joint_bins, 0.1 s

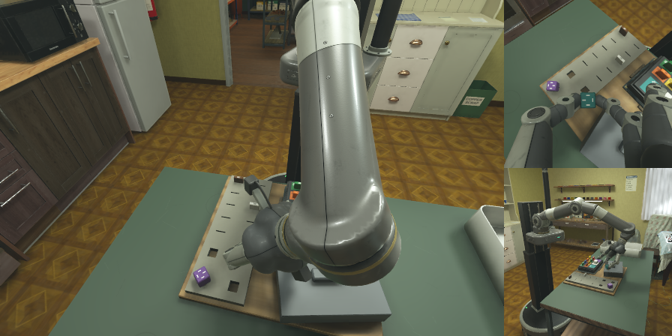R joints -15 66 17 54 -71 108 -155, 680 139 142, -20 -50 -84, -92 40 -2, 21, tips 0 -23 175, 30 107 171, 0 21 178, -30 100 175. Torso joints 836. Base. Camera 898 282 580, -61 -41 -68, -54 84 -1

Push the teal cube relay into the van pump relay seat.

129 130 127 124 132 135 135 11 128 128 128 128 128 128 128 128 128 128 128 128 128 128 128 128
